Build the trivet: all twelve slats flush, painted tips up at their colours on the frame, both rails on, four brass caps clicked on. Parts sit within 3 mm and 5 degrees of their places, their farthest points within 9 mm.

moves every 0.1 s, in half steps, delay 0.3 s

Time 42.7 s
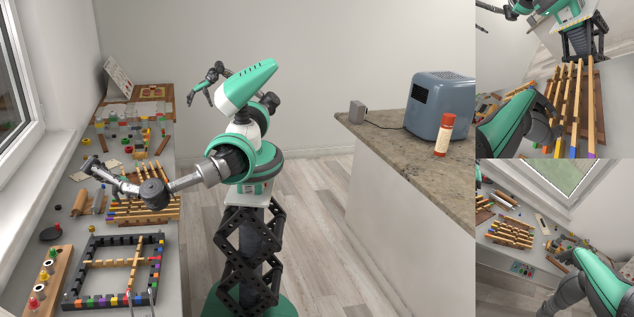C526 R450659728500600500400500502096t515488623i521606624m504606625r487607622l472604602e542659738 L377720594500600500425500434009t515470624i516436626m506456574r490459566l478461559e426678537

B501498497
B504491485
B509481468
B513470451
L498500514498502501500 B516462440
B518457433
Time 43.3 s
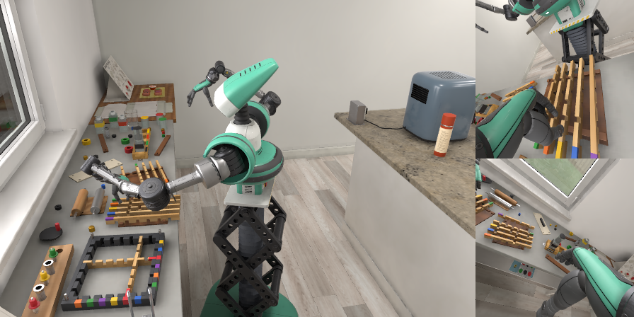C526 R451658729500600500400500504096t515488623i521606624m504606625r487607622l472604602e544659739 L377720597500600501424501435009t515470624i516436626m506456574r490459566l478461559e424678539

L503498505498500501500 B518457432
B516461436
B513467446
R502494490 B510476460
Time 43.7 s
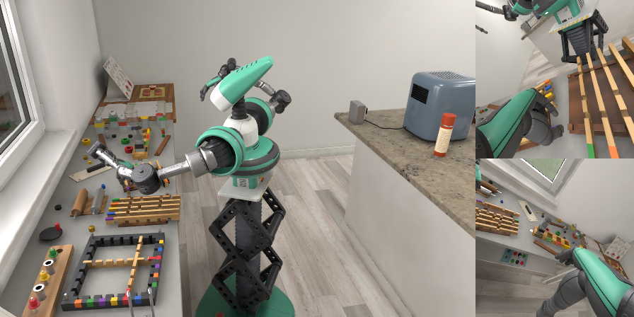C526 R468659754500600500402500520096t515488623i521606624m504606625r487607622l472604602e561659747 L373720635500600501414500449009t515470624i516436626m506456574r490459566l478461559e410678570

B506487477
hold
L496500491
hold
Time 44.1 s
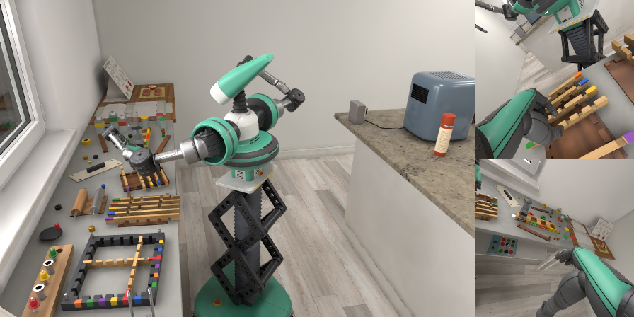C526 R489659775500600499407500536096t515488623i521606624m504606625r487607622l472604602e579659752 L376720672500600500407500463009t515470624i516436626m506456574r490459566l478461559e402678602

hold
hold
hold
hold
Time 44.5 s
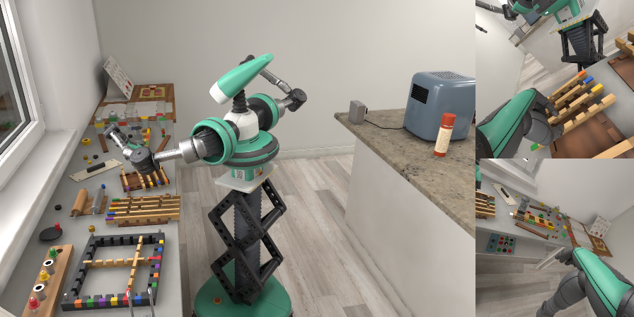C526 R490658774500600500407500537096t515488623i521606624m504606625r487607622l472604602e580659752 L375720674500600500407500464009t515470624i516436626m506456574r490459566l478461559e401678604

hold
hold
L500522491500498500500
L500540487
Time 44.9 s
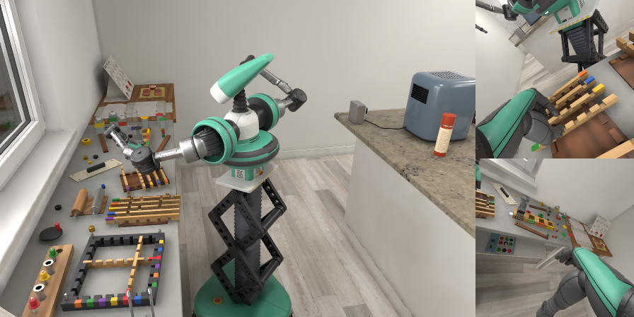C526 R490659776500600500407500537096t515488623i521606624m504606625r487607622l472604602e580659752 L376719675500600500407500464009t515470624i516436626m506456574r490459566l478461559e401678604

L499532487
hold
L499500498
hold
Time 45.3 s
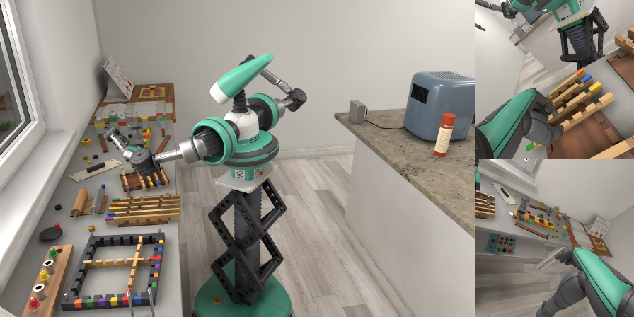C526 R490659775500600500407500537096t515488623i521606624m504606625r487607622l472604602e580659752 L376724673500600500407500463009t515470624i516436626m506456574r490459566l478461559e402680602

L500502500
L500512500500498500500
L498524501
L498526501
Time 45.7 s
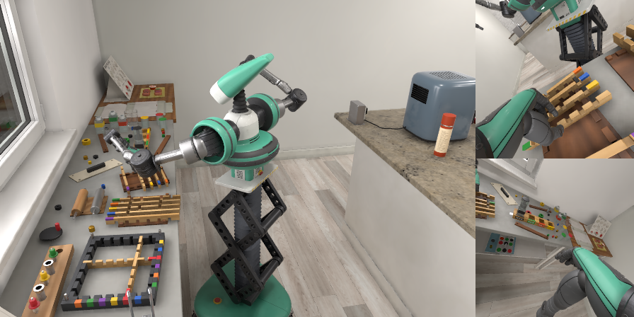C526 R490659775500600500407500537096t515488623i521606624m504606625r487607622l472604602e580659752 L375725672500600500407500463009t515470624i516436626m506456574r490459566l478461559e402681602

L500522500
L500520500
L500518500
hold
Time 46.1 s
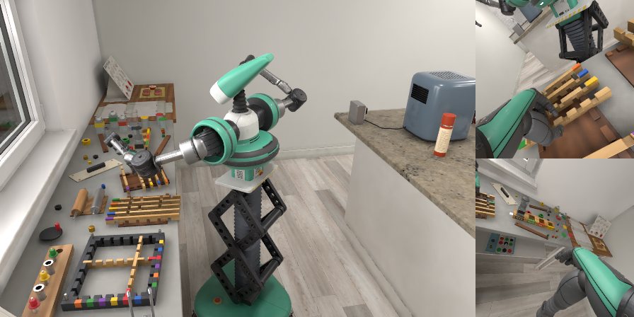C526 R490659775500600500407500537096t515488623i521606624m504606625r487607622l472604602e580659752 L375730672500600500407500463009t515470624i516436626m506456574r490459566l478461559e403682602

L502504499
hold
L500500500
Lt500497500i500504500
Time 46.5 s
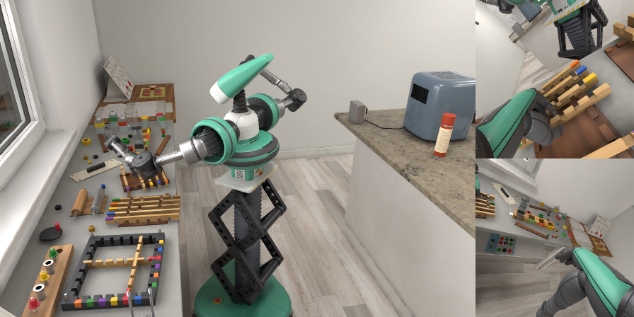C526 R490659775500600500407500537096t515488623i521606624m504606625r487607622l472604602e580659752 L375733672500600500407500463009t515470624i516436626m506456574r490459566l478461559e403683603

Lt499495500i500506500
Lt500495500i501506500
Lt500495500i501507500
Lt500495500i500504500
Lt500497499i500505498
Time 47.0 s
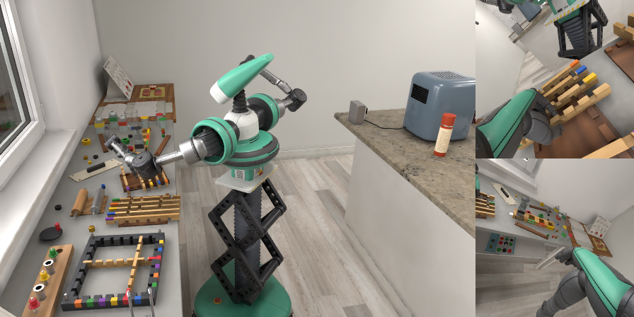C526 R490659775500600500407500537096t515488623i521606624m504606625r487607622l472604602e580659752 L375733672500600500407500463005t515468624i516440626m506456574r490459566l478461559e403683603

Lt501493497i502509496m500500498r500500497l501499498
Lt501491497i502511496m500500497
Lt501489497m500500497r500500497l501499497
Lm500500497r500500497
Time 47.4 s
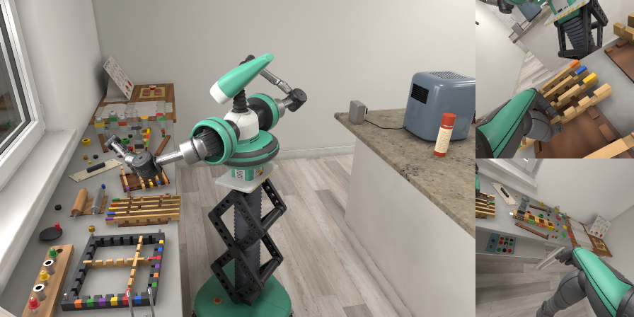C526 R490659775500600500407500537096t515488623i521606624m504606625r487607622l472604602e580659752 L375733672500600500407500463001t515465625i516443627m506456574r490459566l478461559e403683603

Lt501490497m500500497r500500497l500500498
Lm500500497r500500497l500500498
L500496500
L500484500i502511496m500500497r500499497l500499498
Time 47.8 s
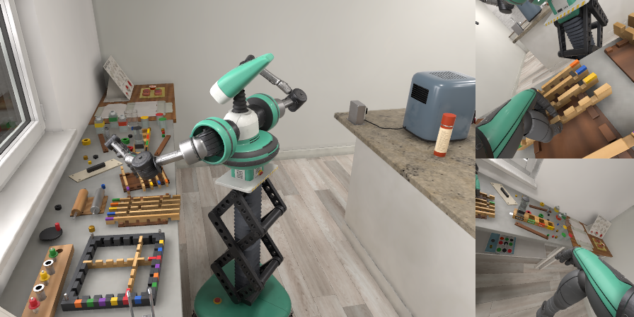C526 R490659775500600500407500537096t515488623i521606624m504606625r487607622l472604602e580659752 L375733673500600500407500463000t515465624i516443626m507456570r490459562l479460556e403683603

L500468500
L500448496499496498500
L499436489499490498500m500500497r500499498l500499498
L498440468500466500500e500482438
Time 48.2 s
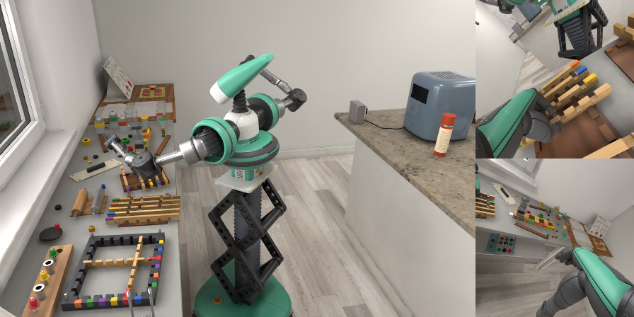C526 R490659775500600500407500537096t515488623i521606624m504606625r487607622l472604602e580659752 L375732673500600500407500463000t515464624i516443626m507456567r490459559l479460554e403683603

L497454446500442500500e510486398
L495470432500430500500
L494484430502428499500
L495494432502428499500
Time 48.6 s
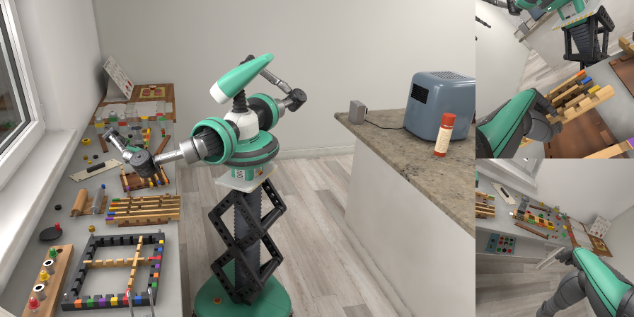C526 R490659776500600500407500537096t515488623i521606624m504606625r487607622l472604602e580659752 L375720670500600500412500453000t515465624i517444626m507456563r490458557l478458551e402680597

L495498434500428500500
L494498436500428500500
L494500435500428500500
L495500434500428500500
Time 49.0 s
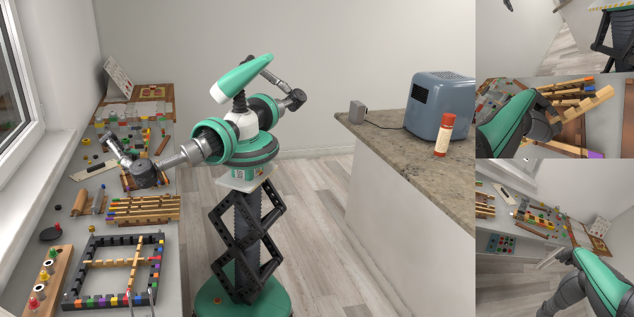C526 R490659775500600500407500537096t515488623i521606624m504606625r487607622l472604602e580659752 L374716655500600500447501415000t515465624i517444626m507456563r490458556l478458551e409677572

L496500431500428500500
L496498431500428500500
L496498429500428500500
L496498427500428500500
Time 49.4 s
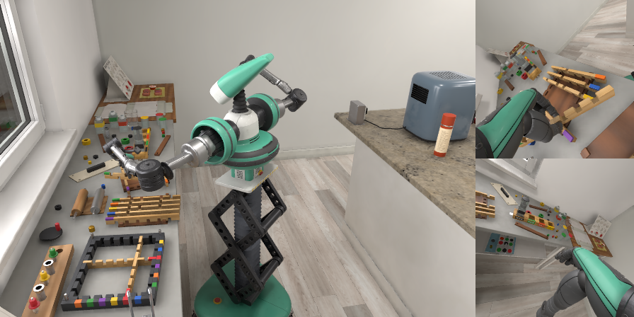C526 R490659775500600500407500537096t515488623i521606624m504606625r487607622l472604602e580659752 L372716642501600500497500400000t515465624i517444626m507456563r490458556l478458551e421667552

L498498426501428502500e564432472
L499500423500426500500e560438481
L500498420500426500500e553442491
L500500416500428500500e552448493
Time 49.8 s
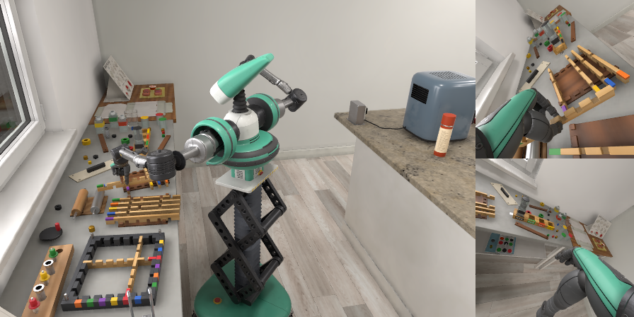C526 R490659775500600500407500537096t515488623i521606624m504606625r487607622l472604602e580659752 L372716627501600500547500412000t515465624i517444626m507456563r490458556l478458551e435649542

L503498412500428500500
L506498409500426500500
L507498406498426501500
L509498401498426501500
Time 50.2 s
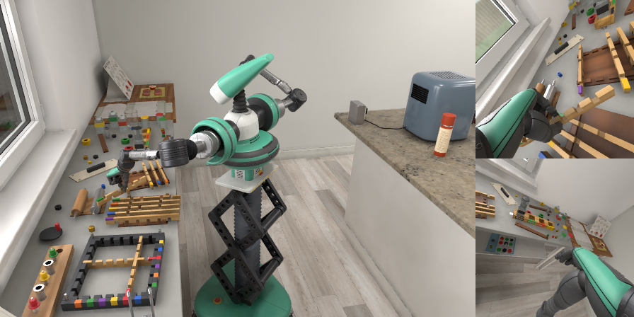C526 R490659775500600500407500537096t515488623i521606624m504606625r487607622l472604602e580659752 L372716610500600500585500447000t515465624i517444626m507456563r490458556l478458551e447637539

L512500393500426500500
L515500387500426500500
L517500386500428500500
L518498383500428500500
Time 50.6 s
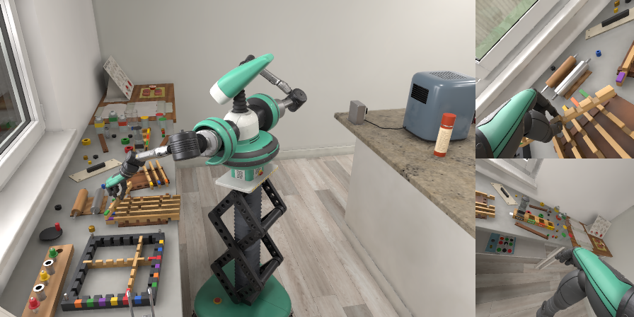C526 R490659775500600500407500537096t515488623i521606624m504606625r487607622l472604602e580659752 L373716590500600500600500497000t515465624i517444626m507456563r490458556l478458551e457631538

L517498381499426498500
L520500378499426498500
L523500374499428498500t503490497i501510497m500499500r499499499
L527500368499430498500
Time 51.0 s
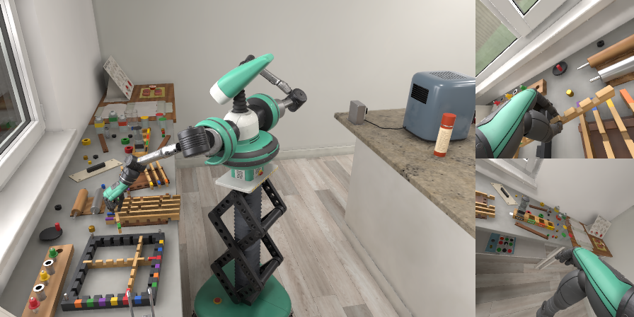C526 R490659775500600500407500537096t515488623i521606624m504606625r487607622l472604602e580659752 L376716566500600501588500548000t515465624i517444626m507456563r490458556l478458551e464628538

L529498365499434498500e507504497
L532498361498440501500
L536500360498448501500
L540500360499456498500
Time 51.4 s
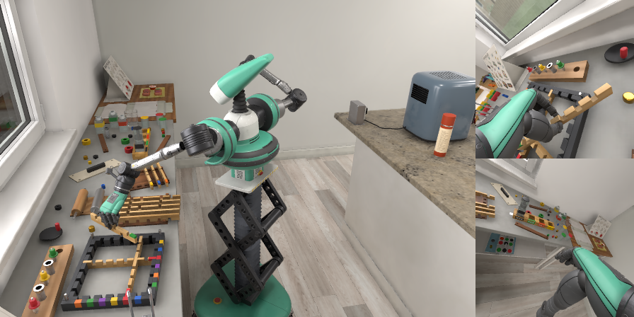C526 R490659775500600500407500537096t515488623i521606624m504606625r487607622l472604602e580659752 L381716540500600501552499585000t516465624i516443626m507455563r490457556l478458551e467626539

L542500363499464498500
L545500364500468500500t500490497
L544504371498472501500
L532524403498480501500
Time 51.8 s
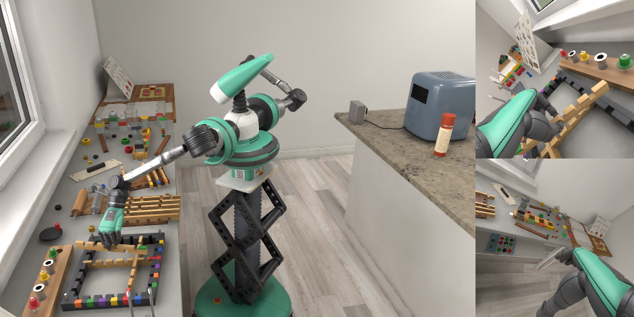C526 R490659775500600500407500537096t515488623i521606624m504606625r487607622l472604602e580659752 L388716510500600501516499599001t516465624i516443626m507455563r490457556l478458551e468627538

L519544441497488499500
L508536474
L501514493
L498500501500500500500
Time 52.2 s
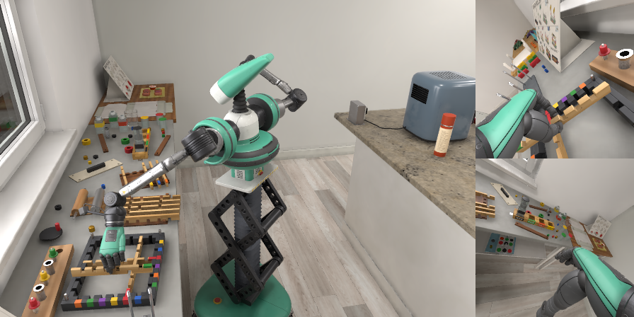C526 R490659775500600500407500537096t515488623i521606624m504606625r487607622l472604602e580659752 L396718485500600501496499600000t516465624i516443626m507455563r490457556l478458551e467630537

hold
hold
hold
hold
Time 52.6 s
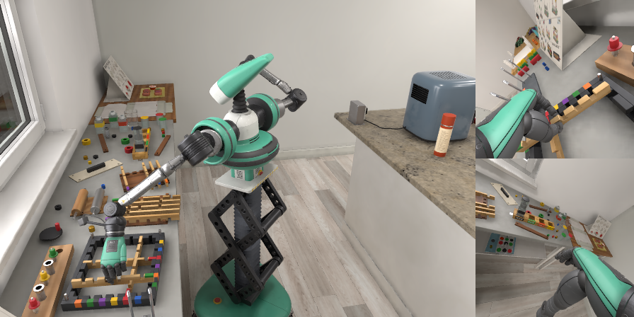C526 R490659775500600500407500537096t515488623i521606624m504606625r487607622l472604602e580659752 L397723481501600500493500600000t516465624i516443626m507455563r490457556l478458551e465633536

hold
L499500503
hold
hold
hold
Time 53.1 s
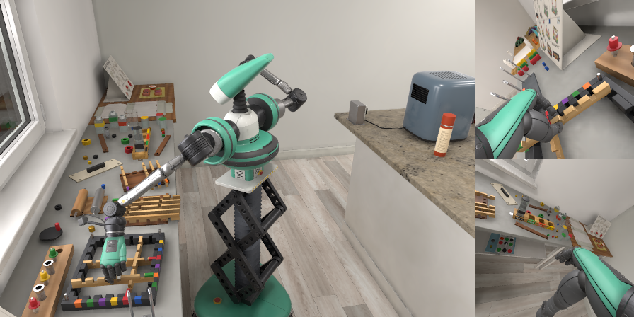C526 R490659775500600500407500537096t515488623i521606624m504606625r487607622l472604602e580659752 L397723481501600500493500600000t516465624i516443626m507455563r490457556l478458551e465633536

L495504498498502501500
L492510497497504499500
L489512496497504499500
L492512497497504499500
L495510498
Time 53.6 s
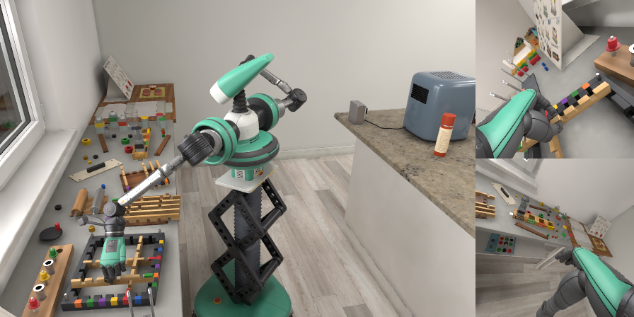C526 R490659775500600500407500537096t515488623i521606624m504606625r487607622l472604602e580659752 L396724481500600500494500600000t516465624i516443626m507455563r490457556l478458551e465633536

L499510498
L500508500
L500508500
hold
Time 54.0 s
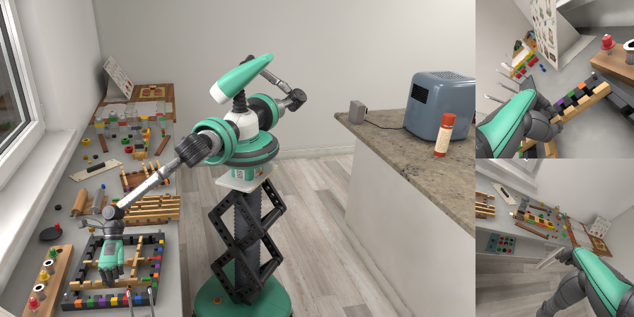C526 R490659775500600500407500537096t515488623i521606624m504606625r487607622l472604602e580659752 L395727481501600498496502600000t516465624i516443626m507455563r490457556l478458551e462634536

hold
hold
hold
hold
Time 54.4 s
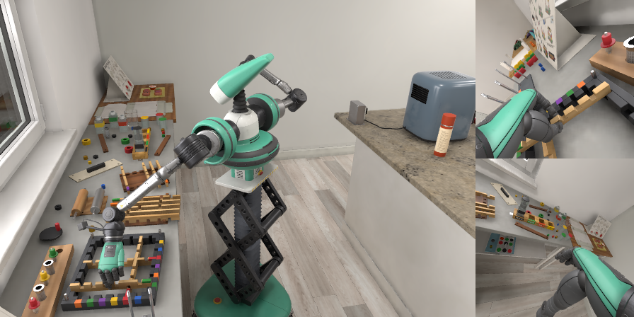C526 R490659775500600500407500537096t515488623i521606624m504606625r487607622l472604602e580659752 L395728480501600498496502600000t516465624i516443626m507455563r490457556l478458551e462635536

L503498501
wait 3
L500502500
L500506500
L500510500
L500512500
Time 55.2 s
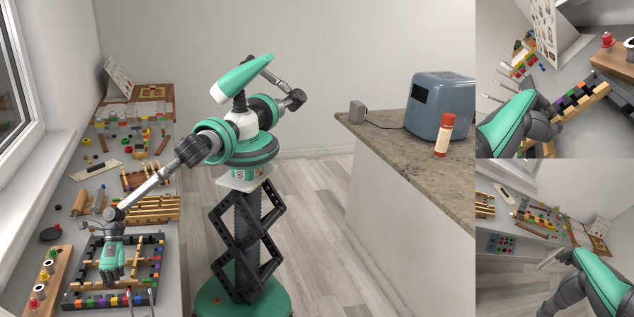C526 R490659775500600500407500537096t515488623i521606624m504606625r487607622l472604602e580659752 L395728481501600498496502600000t516465624i516443626m507455563r490457556l478458551e462635536

L500512500
L500510500t500491497i502511496
L500510500
L500510500
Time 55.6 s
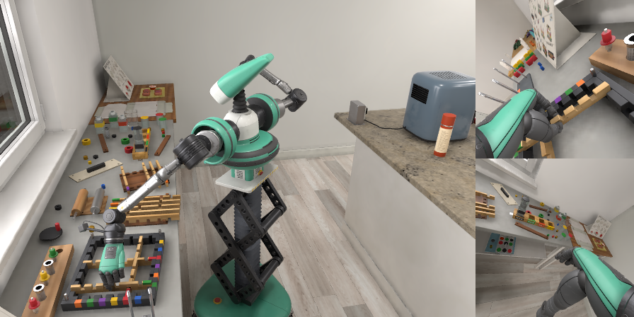C526 R490659775500600500407500537096t515488623i521606624m504606625r487607622l472604602e580659752 L395730481501600498496502600000t516465624i516443626m507455563r490457556l478458551e461636535

L500512500
L500512500
L500508500
L500504500
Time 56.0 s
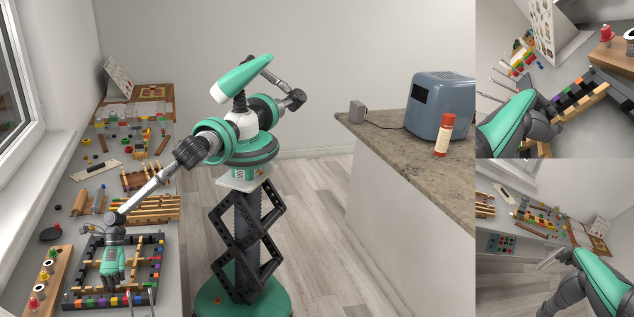C526 R490659775500600500407500537096t515488623i521606624m504606625r487607622l472604602e580659752 L395733481501600498496502600001t516465624i517444626m507455563r490457556l478458551e460637535

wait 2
Lt500495498i501506498
L500498500t500499500i500501500
Lt500501500i500499500
L500496500t500501500i500499500
L500486500t500502500i500498500
L499472503t500503500i500498500
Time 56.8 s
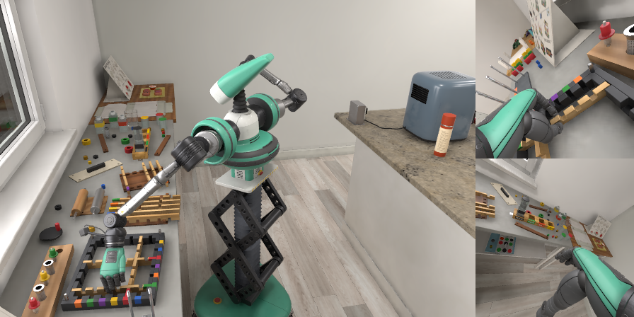C526 R490659775500600500407500537096t515488623i521606624m504606625r487607622l472604602e580659752 L395734481501600498496502600002t516466624i517443626m507455563r490457556l478458551e459637535

L498448510501508502500t500504500i499494499m500500502r500501502l500501501
L497434521503518501500t500502500i499495499m500502506r500502506l501502505
L490444544503538501500m500501504r500501505l500501504
L483466568502556499500i499499500m500501506r500501503l501502504
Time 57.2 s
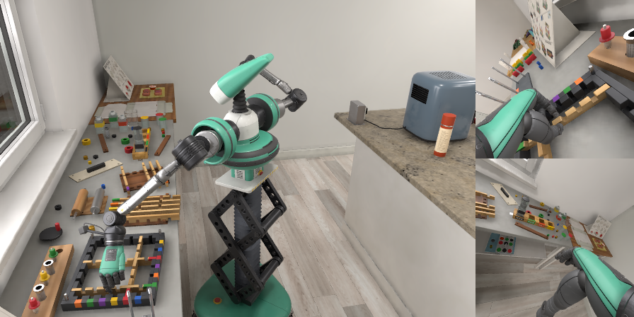C526 R490659775500600500407500537096t515488623i521606624m504606625r487607622l472604602e580659752 L395731481501600498496502600005t515468624i517441626m507455563r490457556l478458551e460636535

L479486578502566499500m500500505r500500502l501502503
L480496580500568500500m499500505r500500502l501501503
L482500584501568502500r500500502e540490505
L483500587502566499500m500500502r500500502e534492506
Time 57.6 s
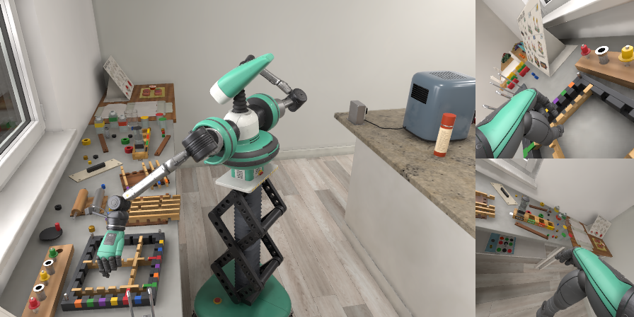C526 R490659775500600500407500537096t515488623i521606624m504606625r487607622l472604602e580659752 L393720489500600499522501598009t515470624i516436625m507456569r490459561l478460556e470629537

L485502591502566499500r500500502l500500501
L486502593502566499500l500500501
L490500595500568500500
L491500599500568500500r500501501
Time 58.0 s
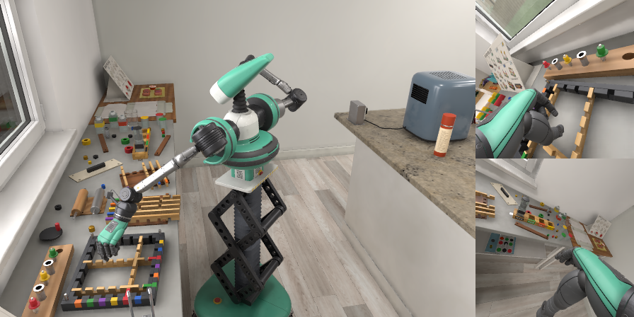C526 R490659775500600500407500537096t515488623i521606624m504606625r487607622l472604602e580659752 L389720507500600499565500576009t515470624i515436625m506457573r490459564l479461558e477626539

L491500604502568499500
L492500605502566499500
L495502606502566499500
L498504609502566499500
